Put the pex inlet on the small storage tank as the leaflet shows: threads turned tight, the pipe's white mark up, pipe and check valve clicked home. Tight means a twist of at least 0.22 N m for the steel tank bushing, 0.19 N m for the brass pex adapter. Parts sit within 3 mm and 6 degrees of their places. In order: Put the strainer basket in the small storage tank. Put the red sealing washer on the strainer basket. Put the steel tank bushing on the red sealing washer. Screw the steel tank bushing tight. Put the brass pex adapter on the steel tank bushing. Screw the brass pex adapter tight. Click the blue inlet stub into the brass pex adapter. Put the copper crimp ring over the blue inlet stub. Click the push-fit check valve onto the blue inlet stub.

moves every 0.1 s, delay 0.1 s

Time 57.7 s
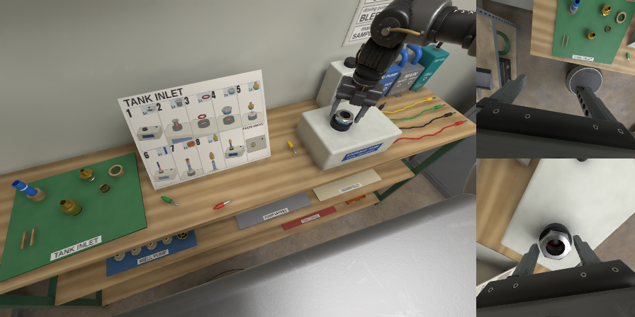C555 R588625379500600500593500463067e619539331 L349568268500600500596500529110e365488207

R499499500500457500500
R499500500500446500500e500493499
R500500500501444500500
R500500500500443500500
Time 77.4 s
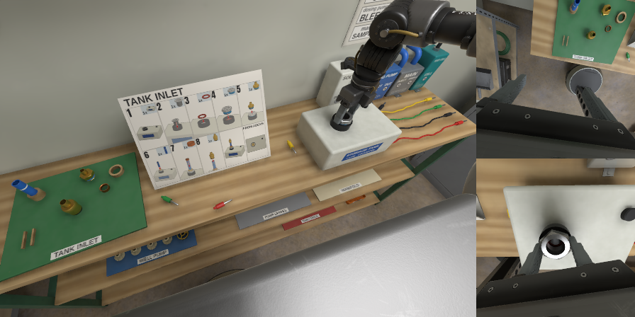C555 R588626380500600500588500547051e619539331 L349568268500600500596500529110e365488208

R500505500500513500500
R500505500500513500500
R500505500500513500500
R500505500500513500500
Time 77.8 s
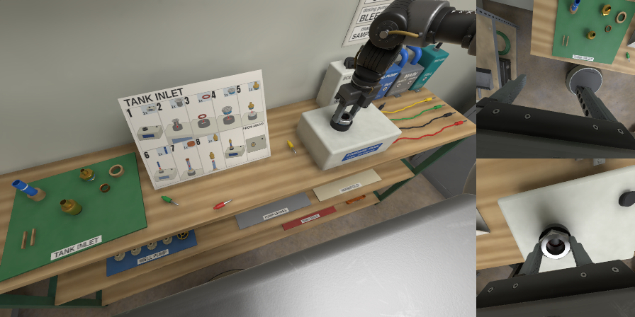C555 R588626380500600500595500530051e619538331 L350568268500600500596500529110e365488208

R500505500500514500500
R500505500500512500500
R500505500500509500500
R500505500500506500500
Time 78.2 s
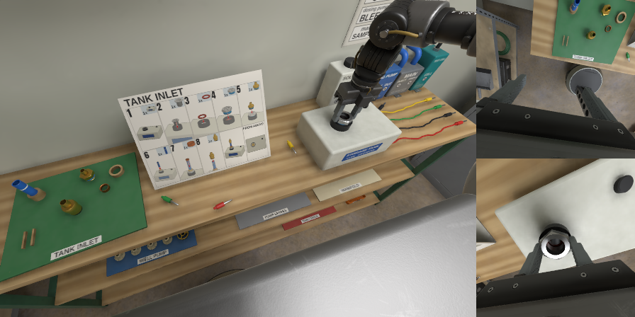C555 R588626380500600500599500514051e619539331 L350568268500600500596500529110e365488208

R500501501500499500500
hold
hold
hold
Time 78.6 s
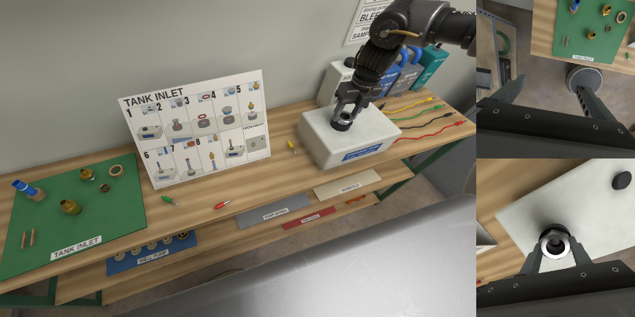C555 R588626379500600500599500513051e619539331 L350568268500600500596500529110e365488208

hold
R500501501500498500517
hold
hold
hold
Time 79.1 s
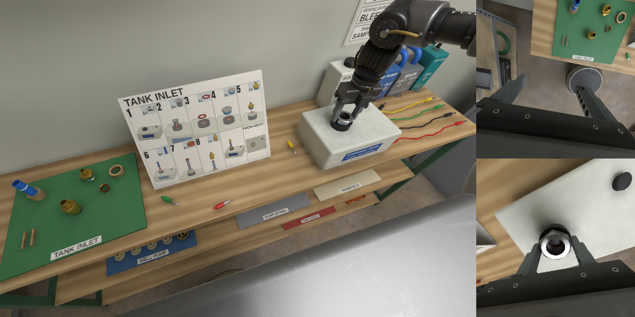C555 R588626379500600500599500514068e619539331 L349568268500600500596500529110e365488207

R500497500
R500486499500499500500e500489498
R497474497500497500500e499480497
R488465491500493500500e497471496
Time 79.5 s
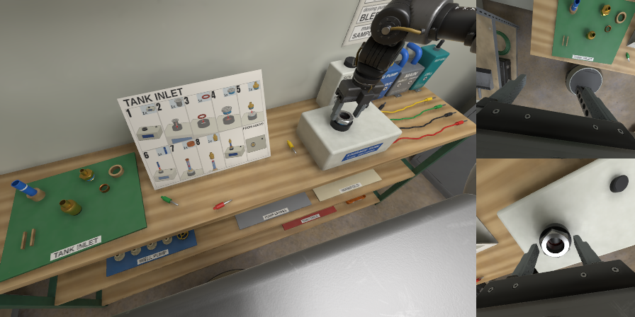C555 R588621379500600500599500516068e619535330 L349568268500600500596500529110e365488207

R478463484500489500492e497471495
R466468475500486500500e493472497
R456476468499484500500e489474500
R451485465499482500500e485479504
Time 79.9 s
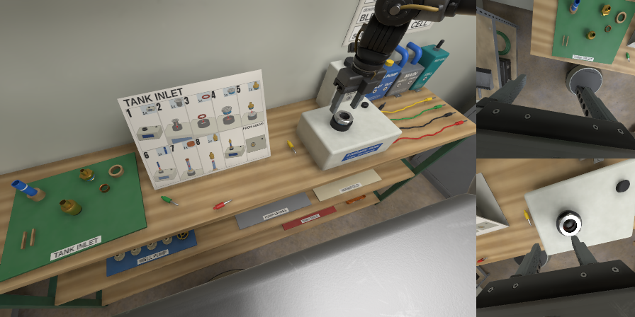C555 R575608370500600500594500534060e616523329 L349568268500600500596500529110e365488208

R450491463499482500500e483485507
R450496463500482500500e477490511
R451498465499484500500e474490513
R457500469499487500500e473492513
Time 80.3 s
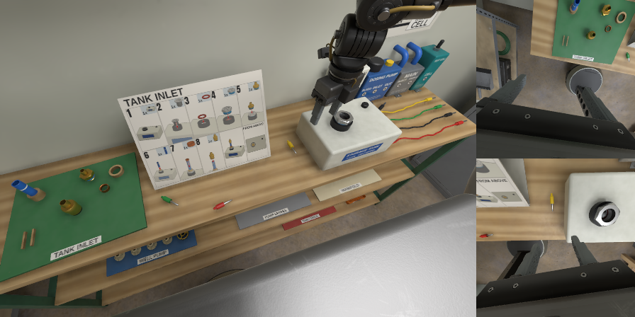C555 R555606356501600501583499556060e607518333 L349568268500600500596500529110e365488207

R464500475499490501500e476493511
R474500482499493501500
R483500488499495501500
R492501493
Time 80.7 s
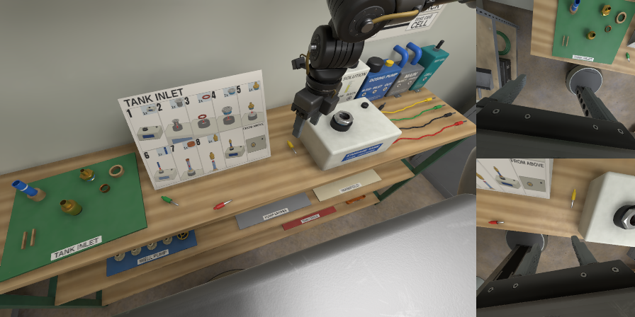C555 R544606348501600500577499564060e601516336 L350568268500600500596500529110e365488207

hold
hold
hold
hold
hold
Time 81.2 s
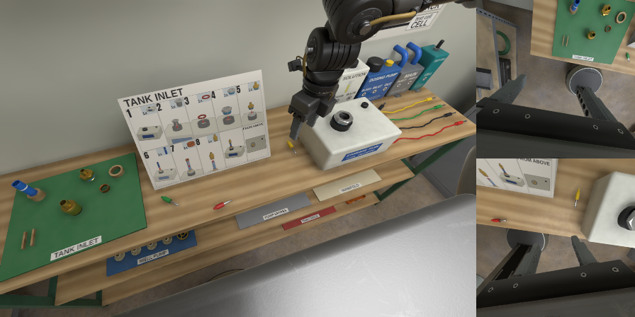C555 R543606347500600500576500565060e599516336 L350568268500600500596500529110e365488207

R500500501
hold
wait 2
B500500503
B500500510
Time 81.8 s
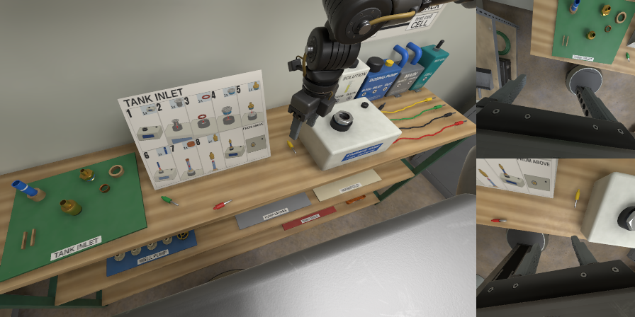C555 R543606348500600500576500565060e599516336 L349568268500600500596500529110e365488207

B500500521
R499500500 L499500499 B500500531
B500500541
R498500500 L499500498 B500500550
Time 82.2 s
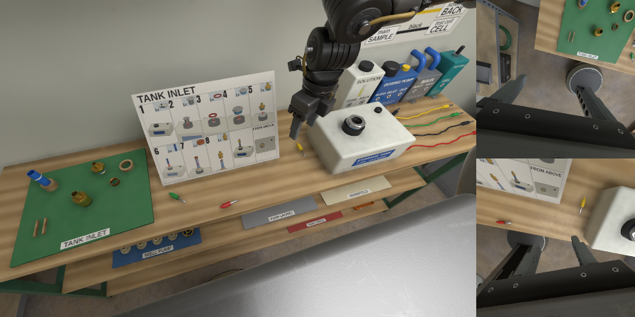C555 R543606348500600500576501565060e599516336 L349568267500600500596500529110e364488207

B500500557
B500500564
L500500499 B500500571
R499499499 B500500575
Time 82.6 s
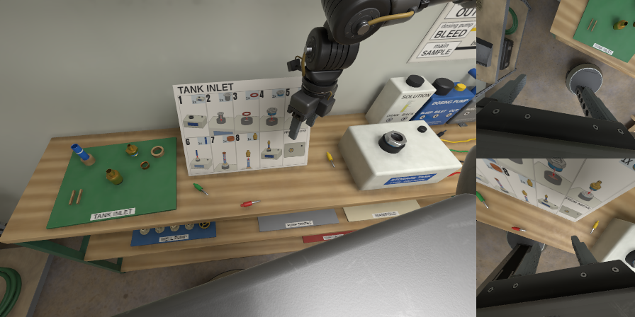C555 R542606348500600500576500565060e599516337 L349568267500600500596500529110e364488207

B500500577
B500500579
B500500580
B500500578
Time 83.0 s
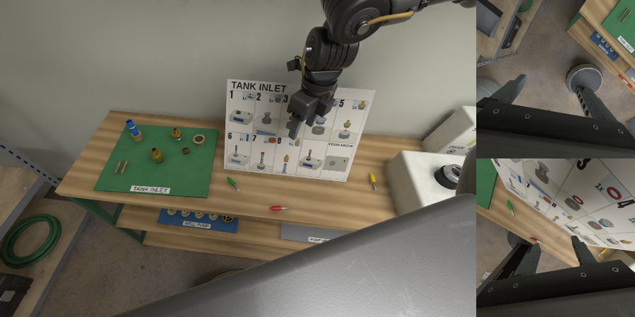C555 R542606348500600500576500565060e602516334 L349568267500600500596500529110e364488211

B500500577
B500500573
B500500567
B500500562
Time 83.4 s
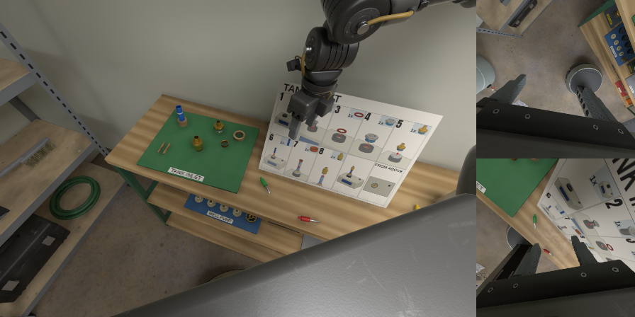C555 R542606348500600500576500565060e599516337 L349568267500600500596500529110e365488207

R501500500 B500500555
B500500547
B500500538
R501500500 L501500501 B500500528
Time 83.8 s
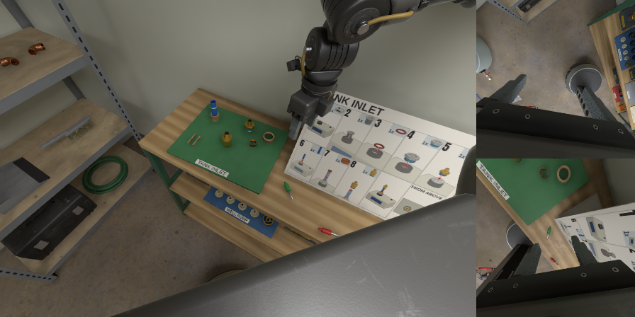C555 R542606348500600500576500565060e600516335 L349568267500600500596500529110e365488209

B500500518
R502500500 L501500502
hold
L501499501
